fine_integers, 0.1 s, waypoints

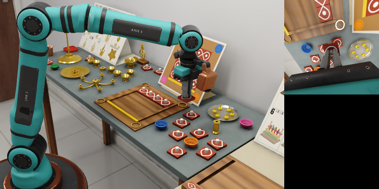R 640 -359 114, 0 0 -100, 99 14 0, 11. Camera -83 -1249 703, 45 76 -46, 86 -51 0
63990,-35913,11393,20587,23677,-13,1133

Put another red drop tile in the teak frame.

62176,-31221,11499,20521,23742,26,34
